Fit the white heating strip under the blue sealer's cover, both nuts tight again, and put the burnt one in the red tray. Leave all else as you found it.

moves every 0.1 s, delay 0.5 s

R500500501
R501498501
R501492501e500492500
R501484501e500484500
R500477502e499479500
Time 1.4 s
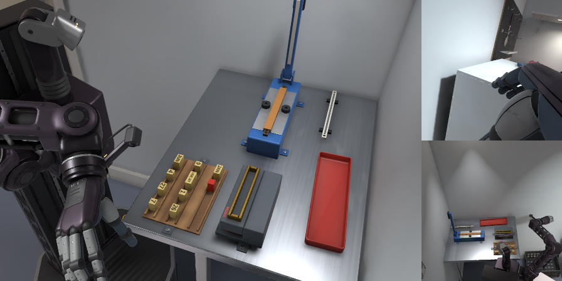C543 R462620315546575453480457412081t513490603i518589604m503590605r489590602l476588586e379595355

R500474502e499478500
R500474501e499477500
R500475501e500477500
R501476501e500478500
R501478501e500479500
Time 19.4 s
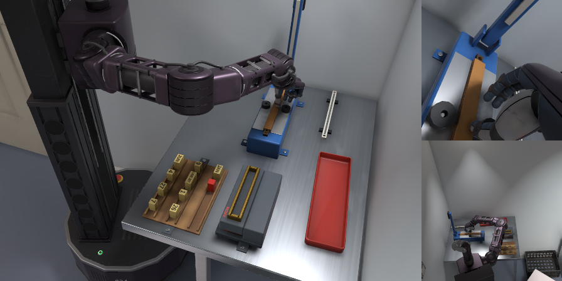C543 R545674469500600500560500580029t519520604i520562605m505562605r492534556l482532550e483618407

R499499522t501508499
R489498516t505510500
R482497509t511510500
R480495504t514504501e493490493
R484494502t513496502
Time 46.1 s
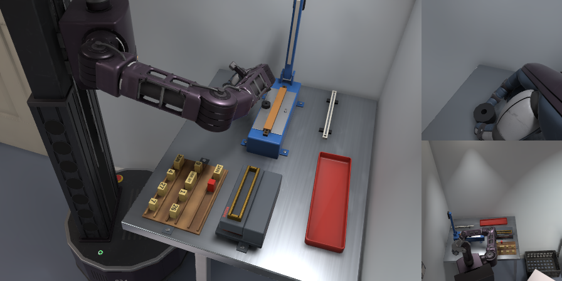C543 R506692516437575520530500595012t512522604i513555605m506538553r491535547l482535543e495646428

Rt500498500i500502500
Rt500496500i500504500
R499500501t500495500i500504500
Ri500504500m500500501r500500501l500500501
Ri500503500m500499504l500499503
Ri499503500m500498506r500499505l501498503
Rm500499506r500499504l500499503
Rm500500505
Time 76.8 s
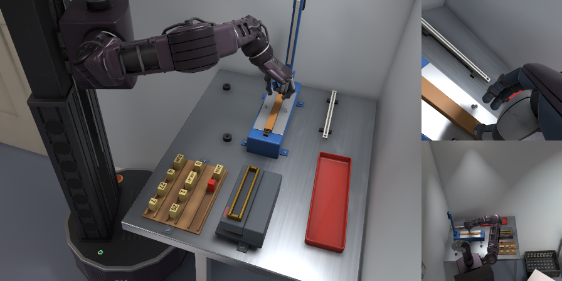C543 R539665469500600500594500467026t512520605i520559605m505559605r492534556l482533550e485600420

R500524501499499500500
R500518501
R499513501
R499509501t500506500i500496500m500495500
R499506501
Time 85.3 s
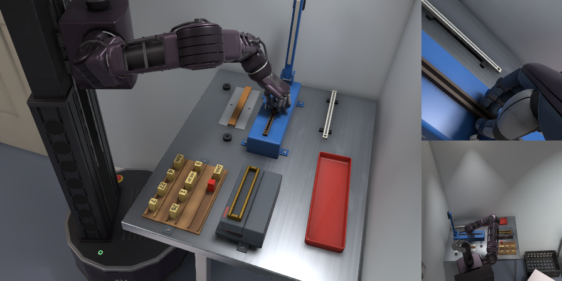C543 R539677470500600500594500467012t513527604i520551606m505551606r492534555l482533550e488602424

Ri499494498m500495498l501500498
Rr500500498l501500498
Rr500500498
Rr500500498l500500498
hold
R499500501r500500498l500500498
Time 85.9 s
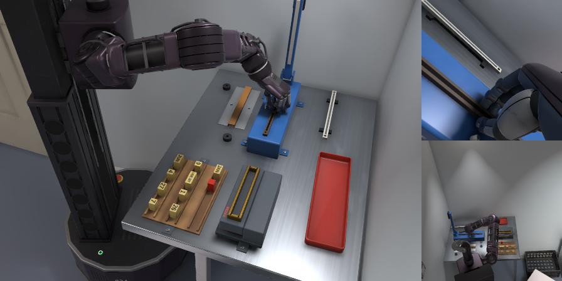C543 R539677470500600500594500467009t513528604i520549605m505549605r492534553l483533548e488602424

R499498501
R499495501
R499491501r500501498l500501499
R499488501
R499486501
R500484499500500499500
R501483496500500498500
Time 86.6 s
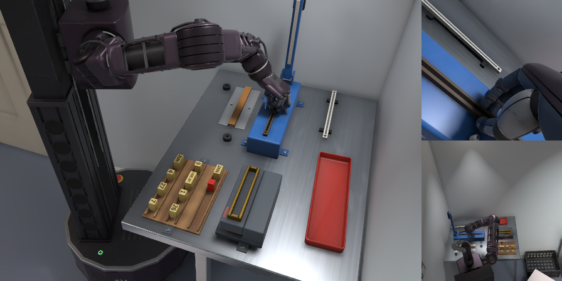C543 R539676470500600500594500467009t513528604i520549605m505550605r492534549l482533545e488602423

R503484485499499494500e489493487
R507488468498499488500
R510492454498499483500e479515458
R512494448498499482500e476525453
R513496447498499485500e474531455
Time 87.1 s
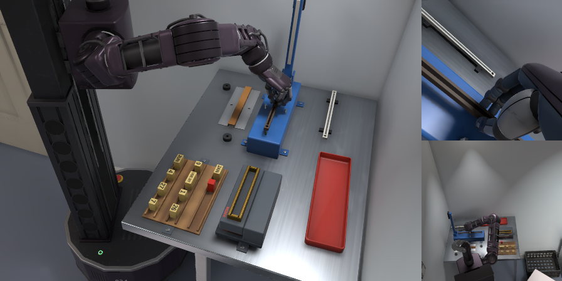C543 R539669469501600500594499467009t513528604i520549605m505550605r492534548l482534544e485599422

R514497448497499489500e475535461
R515498449497500496500e477531469
R516500447498500502500e480521478
R517502447499499509500
R518504447501499514500
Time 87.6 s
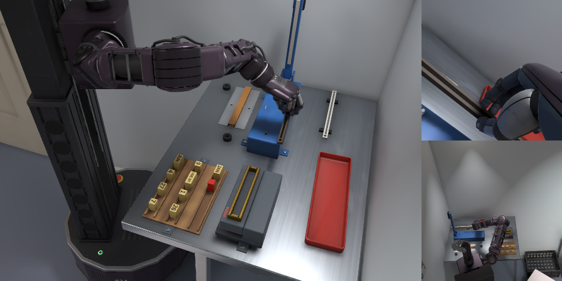C543 R545665449524597498592476469009t513528604i520549605m505550605r492534548l482534544e477603407

R518506449503499516500e504506501
R516512452504499517500e511510505
R512516464503499513500e513510507
R506518481501499507500e511507506
R501514495e504505502
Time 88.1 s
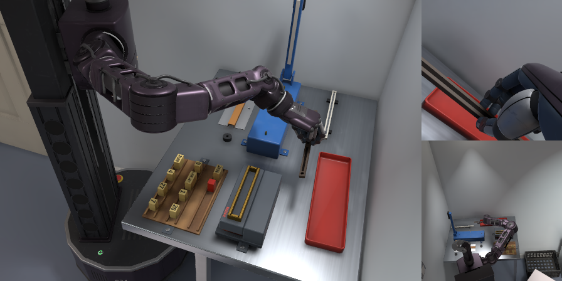C543 R554666421522598495593478471009t513528604i520549605m505550605r492534548l482534544e467615393

R499507500
hold
hold
hold
hold
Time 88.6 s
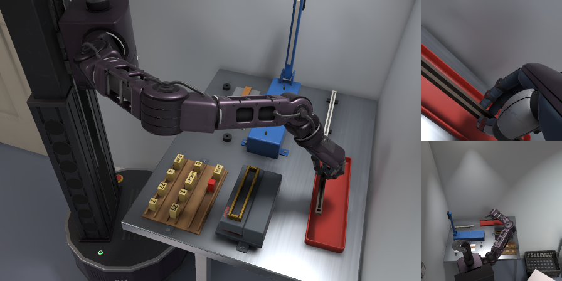C543 R559673403500600501596500472009t513528604i520549605m505550605r492534548l482534544e471619395

hold
R499498501
hold
R499498501
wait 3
R504501500
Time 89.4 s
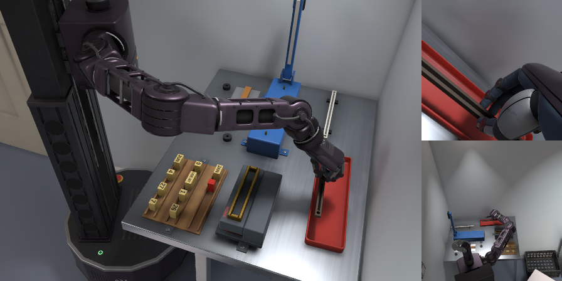C543 R559674403500600500596500472009t513528604i520549605m505550605r492534548l482534544e471619395

R509504498
R513513496500501500500
R513521496
R508521498
R502516500
R499515500
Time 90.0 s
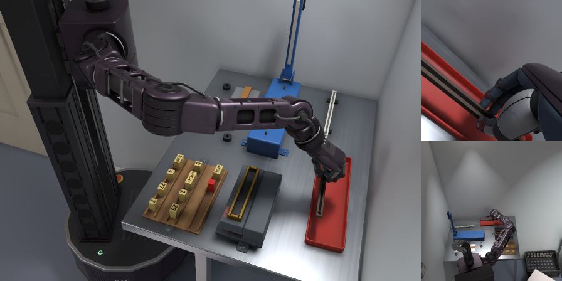C543 R560675403500600500596500472009t513528604i520549605m505550605r492534548l482534544e472619395

R498516501
R499514501
R499510501
R499506501
R499503501
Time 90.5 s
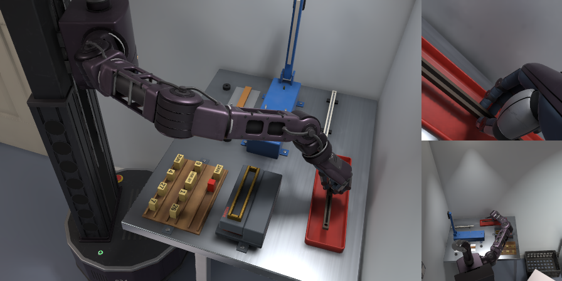C543 R565685401500600500596500471009t513528604i520549605m505550605r492534548l482534544e477625399

R499501501
hold
hold
hold
R499499501t501505499i500498500m500497499
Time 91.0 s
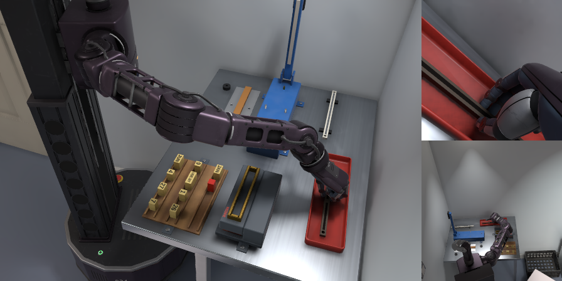C543 R565690401500600500596500471009t513528604i520549605m505550605r492534548l482534544e478628399

Rt501500500i500499500m500499500
R499500501t500498500i500502500m500502500
Rt500496500i500504500m500504500
Rm500504500
Ri500503500m500503500
Rt499500500i500502500
R499498501
